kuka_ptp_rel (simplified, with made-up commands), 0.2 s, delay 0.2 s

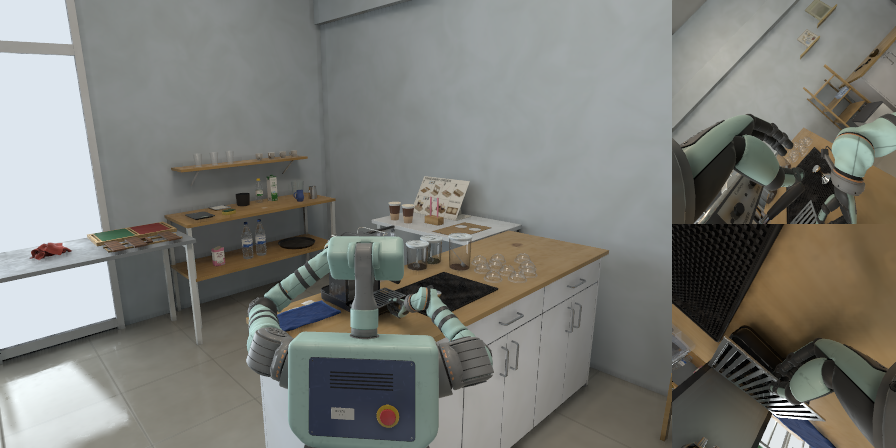R joints 71 29 -26 69 -131 59 -33, 761 -48 67, 69 72 13, 6 12 -99, 0, tips 14 33 104, 20 43 105, 6 44 105. L joints 89 43 -34 100 80 -60 36, 604 -33 259, 37 -49 -79, -48 63 -61, 27, tips 13 -19 104, 20 -59 105, 6 -59 106. Torso joints 138. Base. Camera -875 -77 784, 96 13 -24, 13 -99 -3

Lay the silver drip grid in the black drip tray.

R: PTP_REL {A1 2.45, A2 0.30, A3 -2.07, A4 -2.35, A5 -0.26, A6 3.24, A7 -0.18}
L: GRIP(27.1)
